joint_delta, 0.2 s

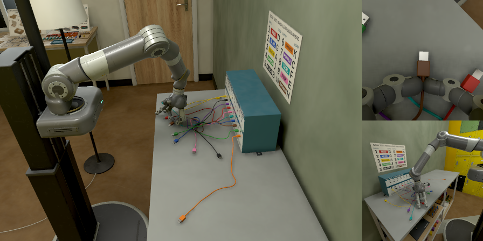R joints -6 68 42 93 146 -64 138, 475 301 6, -18 -13 -98, -63 77 2, 0, tips 0 -12 159, 30 123 158, 0 10 161, -30 124 157. Torso joints 890. Base. Camera 510 -1015 893, 0 83 -55, 100 -4 -5

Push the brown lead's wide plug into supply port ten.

R500501500500500500500500t500514491i500492507m500478486r500491508
